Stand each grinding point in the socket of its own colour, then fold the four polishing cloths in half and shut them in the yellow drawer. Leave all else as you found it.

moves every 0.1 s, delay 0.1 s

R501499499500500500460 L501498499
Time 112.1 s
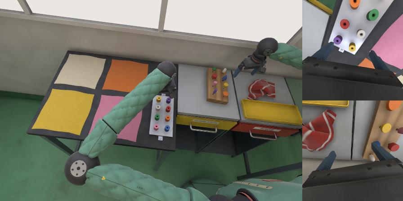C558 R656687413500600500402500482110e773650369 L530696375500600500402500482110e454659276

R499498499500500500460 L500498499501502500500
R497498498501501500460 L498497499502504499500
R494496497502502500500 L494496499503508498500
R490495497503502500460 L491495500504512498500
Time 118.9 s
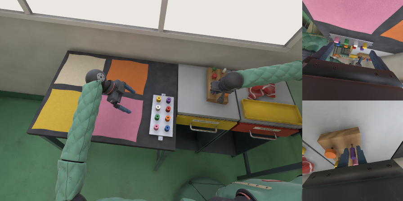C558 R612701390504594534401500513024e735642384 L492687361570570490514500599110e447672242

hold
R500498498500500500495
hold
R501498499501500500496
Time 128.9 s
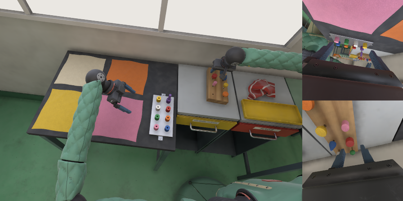C558 R616690419504594534401500513047e740642382 L492687361570570490514500599110e447672242

R502524499
R501519499
R500512499
R500505498
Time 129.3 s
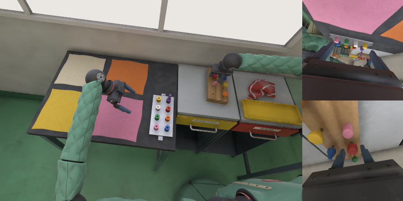C558 R617699419504594534401500513047e740646383 L492687361570570490514500599110e447672242

hold
R501499499
hold
R501499499500500500495
R501498499
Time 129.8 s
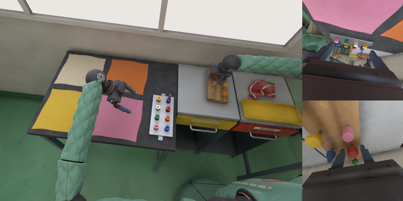C558 R617701419504594534401500513047e740646383 L492687361570570490514500599110e447672242

hold
R501498499500500500495
hold
R500499499500500500495
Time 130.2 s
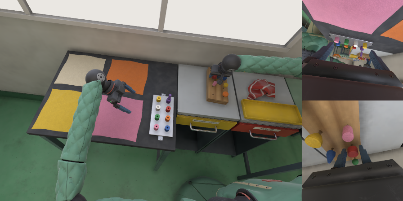C558 R617700419505594534401500513038e740646383 L492687361570570490514500599110e447672242

hold
R501499499500500500495
hold
R501498499500500500495
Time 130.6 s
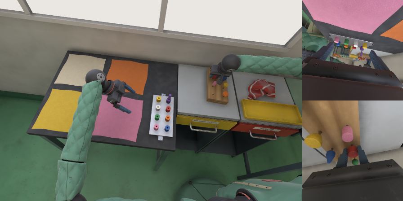C558 R617701419505594534401500513029e740646383 L492687361570570490514500599110e447672242

hold
R501498499500500500495
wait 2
R501494498
R501488498
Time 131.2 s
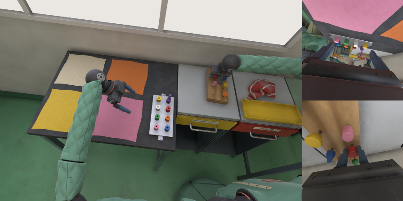C558 R617700419505594534401500513028e740646383 L492687361570570490514500599110e447672242

R501479499
R499473498e493487501
R491471495
R480473491
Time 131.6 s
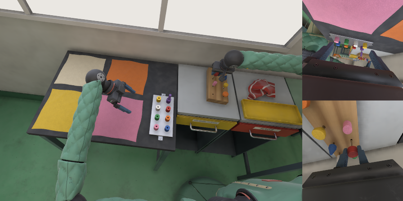C558 R616690418505594534401500513028e739641382 L492687361570570490514500599110e447672242

R468484487
R459491484
R456498482
R455498481
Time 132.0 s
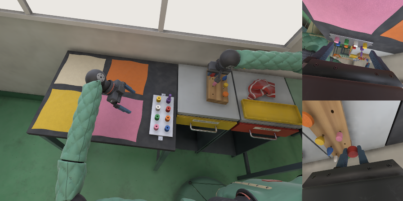C558 R604686410505594534401500513028e730637384 L492687361570570490514500599110e447672242

R455498482
R455498482e458495516
R454499481
R454499481
